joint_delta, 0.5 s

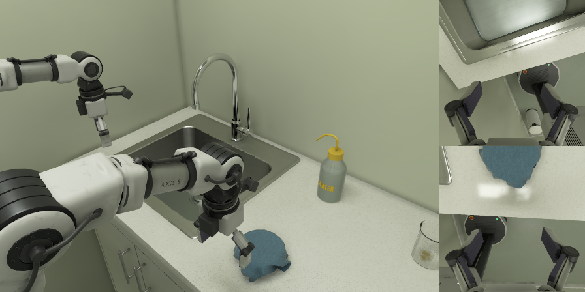R joints 158 10 89 -10 -68 -6, 546 -319 1055, 0 0 -100, 10 -100 0, 96. L joints 154 -5 74 5 -80 -19, 578 201 1108, 0 0 -100, -35 -94 0, 96. Torso joints 519. Camera 210 -680 1632, 58 61 -54, 70 -71 -5

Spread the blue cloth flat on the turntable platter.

done
